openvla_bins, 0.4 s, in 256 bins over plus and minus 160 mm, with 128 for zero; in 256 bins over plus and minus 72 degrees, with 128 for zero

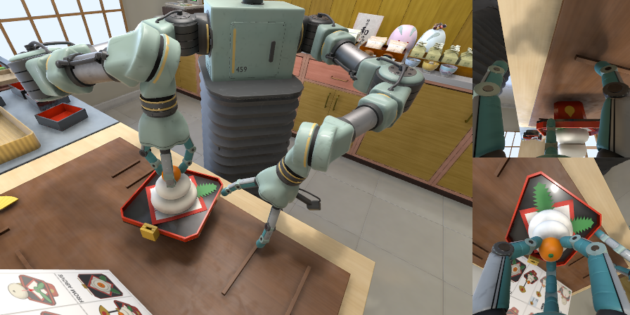R -140 32 504, -5 78 62, 95 23 -21, 34, tips 0 -25 146, 21 12 146, -22 13 146. L 44 127 572, -40 62 67, 13 77 -63, 142, tips 0 82 146, 71 -41 147, -71 -41 146. Base. Camera 515, 5 -77 -63

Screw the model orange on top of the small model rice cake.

128 131 131 128 132 131 34 128 129 127 127 127 127 129 127 127 127 127 128 128 128 128 254 128 128 128 128 128 128 128 128 128 128 128 128
